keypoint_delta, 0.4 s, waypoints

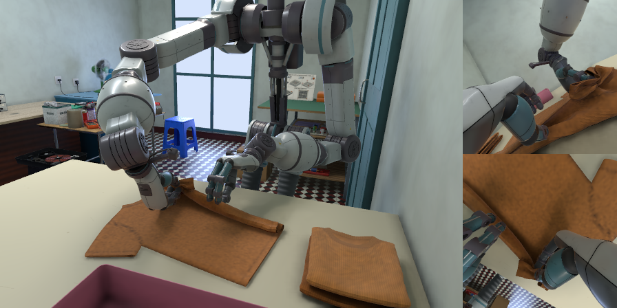R -153 369 816, 28 24 93, -8 97 -22, 0, tips 22 51 152, 30 70 154, 6 69 153. L -24 374 751, -31 74 -60, 33 67 66, 40, tips 21 -28 153, 30 -88 154, 6 -88 154. Base. Camera 1245, 1 31 95, 100 -3 0

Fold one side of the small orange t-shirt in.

R500500500t501510496i500491497m500499499 L500501493502503503499497497t500500500 B500500500
